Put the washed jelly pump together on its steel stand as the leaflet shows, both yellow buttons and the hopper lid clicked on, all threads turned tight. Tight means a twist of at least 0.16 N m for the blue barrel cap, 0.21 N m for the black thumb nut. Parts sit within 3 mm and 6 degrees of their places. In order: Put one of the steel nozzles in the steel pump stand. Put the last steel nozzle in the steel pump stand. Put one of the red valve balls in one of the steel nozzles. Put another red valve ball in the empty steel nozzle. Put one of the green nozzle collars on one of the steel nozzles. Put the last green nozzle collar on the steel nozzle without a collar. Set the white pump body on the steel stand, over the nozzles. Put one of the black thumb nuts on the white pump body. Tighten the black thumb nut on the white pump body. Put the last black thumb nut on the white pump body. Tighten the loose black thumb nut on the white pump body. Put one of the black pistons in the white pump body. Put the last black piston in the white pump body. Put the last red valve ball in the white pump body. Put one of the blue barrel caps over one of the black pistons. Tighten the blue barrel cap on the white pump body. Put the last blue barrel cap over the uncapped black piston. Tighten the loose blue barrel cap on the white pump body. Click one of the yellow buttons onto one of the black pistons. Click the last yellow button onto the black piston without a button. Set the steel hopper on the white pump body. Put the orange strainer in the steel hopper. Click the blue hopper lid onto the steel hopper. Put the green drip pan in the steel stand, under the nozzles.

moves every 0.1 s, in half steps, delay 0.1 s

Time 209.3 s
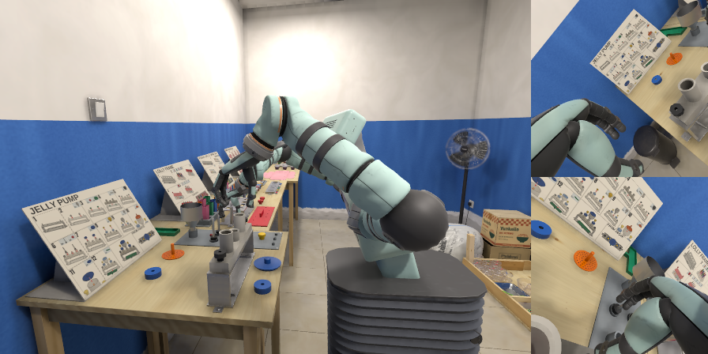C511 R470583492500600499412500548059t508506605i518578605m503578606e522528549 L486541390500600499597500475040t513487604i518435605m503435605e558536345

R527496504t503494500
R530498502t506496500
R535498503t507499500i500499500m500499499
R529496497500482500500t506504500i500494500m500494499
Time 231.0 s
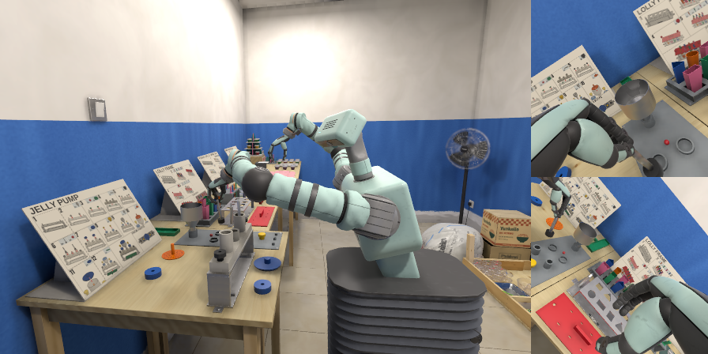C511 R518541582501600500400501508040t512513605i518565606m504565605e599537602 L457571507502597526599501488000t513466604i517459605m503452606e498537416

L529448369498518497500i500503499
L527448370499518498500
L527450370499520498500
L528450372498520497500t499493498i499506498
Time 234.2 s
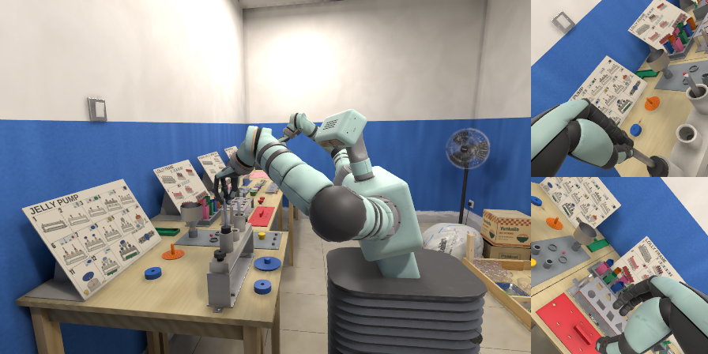C511 R518541582501600500400501508040t512513605i518565606m504565605e599537602 L474554433491599511586513451000t512467604i517461604m503452606e532538354

L503544498
L503534498t502493498i500502499m500505497
L503524501
hold
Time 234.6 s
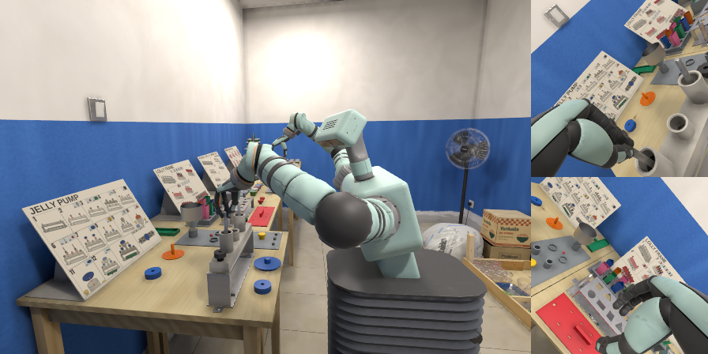C511 R518540582501600500400501508040t512513605i518565606m504565605e599537602 L474562433491599511586513451000t512468604i517461604m503452606e534539353

L502502499
hold
hold
Lt501495498m501504498
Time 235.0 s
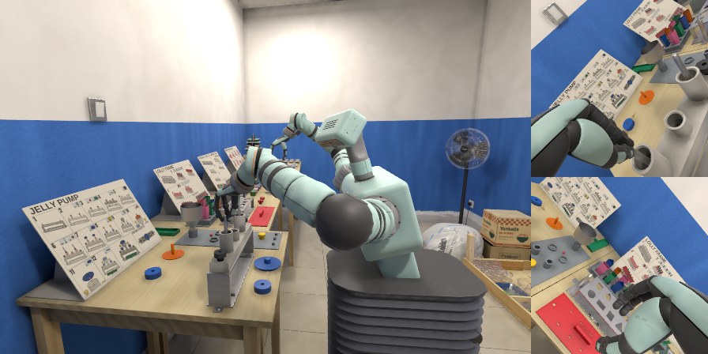C511 R518540582501600500400501508040t512513605i518565606m504565605e599537602 L474564433491599511586513451000t512468604i517462604m503452605e534539353

Lt500498499i500501500m500501499
Lt500501500i500499500m500499500
Li500498501m500499500
Lt501501500i500497501m500498500
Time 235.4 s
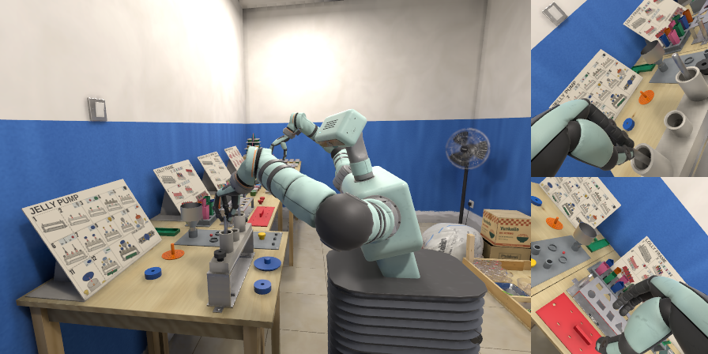C511 R518541582501600500400501508040t512513605i518565606m504565605e599537602 L474564433491599511586513451001t511470604i517462604m503450606e534539353

Lt501502500i500496501m500498500
Lt501505500i500491501m500495499
Lt501507500i500484500m501492499
Lt501505500i500479499m501493499
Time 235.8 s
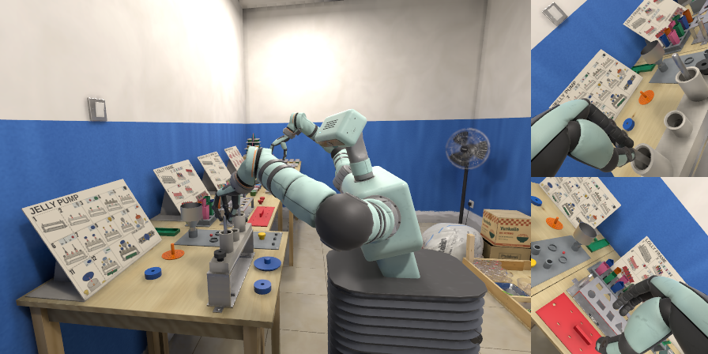C511 R518541582501600500400501508040t512513605i518565606m504565605e599537602 L474564433491599511586513451009t512473604i517457605m502446605e534539353

Li500487500m501497500
Li500497501m500502500
Lm500504500
hold
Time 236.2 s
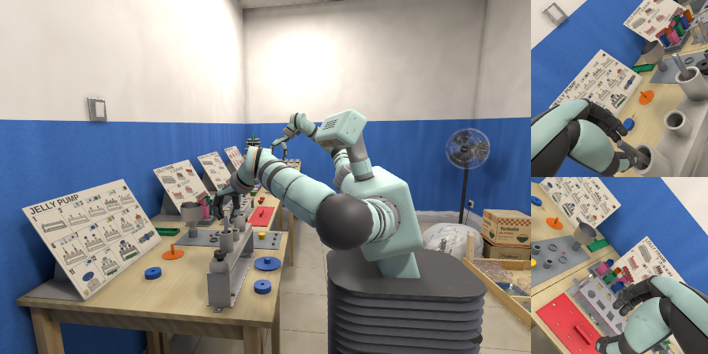C511 R518541582501600500400501508040t512513605i518565606m504565605e599537602 L474564433491599511586513451021t512477604i517443605m503443605e534539353

hold
hold
L504470495
L506444484499498498500
